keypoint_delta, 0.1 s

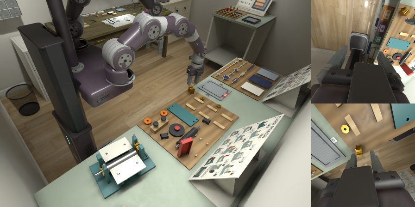R 273 729 975, -1 100 -1, -91 -2 -42, 43. L 13 532 1036, 0 100 0, 71 0 -71, 94. Base. Camera 1679, 3 69 72, 100 -5 0

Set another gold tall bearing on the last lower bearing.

R512504518503500504502502505 L500500500 B500500500
